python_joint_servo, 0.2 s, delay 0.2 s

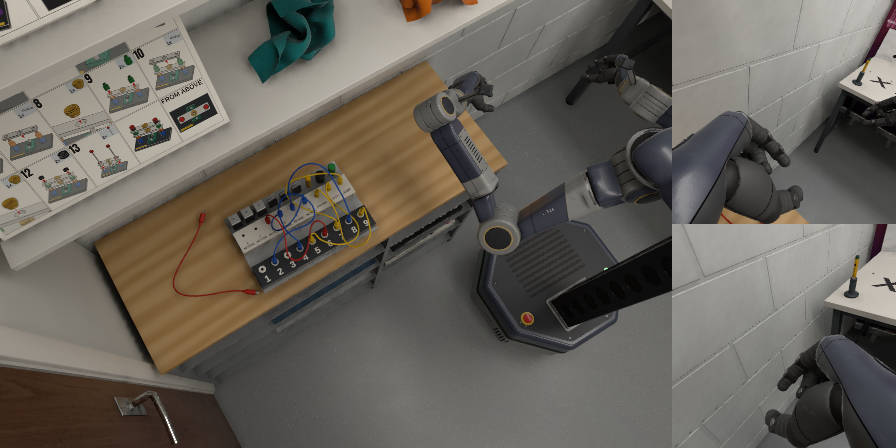R joints -74 2 20 119 -56 -99 113, 403 -62 212, 63 26 -74, 41 -91 3, 12, tips 15 28 124, 15 66 125, 7 44 74, -10 40 66, -21 39 59. L joints 70 54 -49 84 101 -102 -5, 424 279 310, -36 -62 -70, -86 50 0, 12, tips 15 -28 125, 15 -66 125, 7 -43 74, -10 -40 66, -22 -39 59. Torso joints 638. Base. Camera 0 947 1444, 28 -16 -95, -49 -87 1
right.servo_j([-1.300, 0.035, 0.345, 2.085, -0.971, -1.729, 1.980])
right.gripper.move(0.012)
right.move_thumb(0.015, 0.028, 0.124)
right.move_index(0.015, 0.066, 0.125)
right.move_middle(0.007, 0.044, 0.074)
right.move_ring(-0.010, 0.040, 0.066)
right.move_little(-0.021, 0.039, 0.059)
left.servo_j([1.216, 0.940, -0.854, 1.468, 1.769, -1.772, -0.081])
left.gripper.move(0.012)
left.move_thumb(0.015, -0.028, 0.125)
left.move_index(0.015, -0.066, 0.125)
left.move_middle(0.007, -0.043, 0.074)
left.move_ring(-0.010, -0.040, 0.066)
left.move_little(-0.022, -0.039, 0.059)
torso.move(0.638)
base.move(0.000, 0.000, 0.000)

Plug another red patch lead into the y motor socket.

right.servo_j([-1.301, 0.037, 0.344, 2.084, -0.973, -1.731, 1.980])
right.move_thumb(0.015, 0.027, 0.124)
right.move_middle(0.006, 0.044, 0.074)
right.move_ring(-0.010, 0.041, 0.066)
right.move_little(-0.021, 0.040, 0.059)
left.servo_j([1.217, 0.940, -0.853, 1.466, 1.769, -1.773, -0.083])
left.move_thumb(0.014, -0.028, 0.125)
left.move_little(-0.021, -0.039, 0.059)
base.move(0.009, -0.064, 0.020)
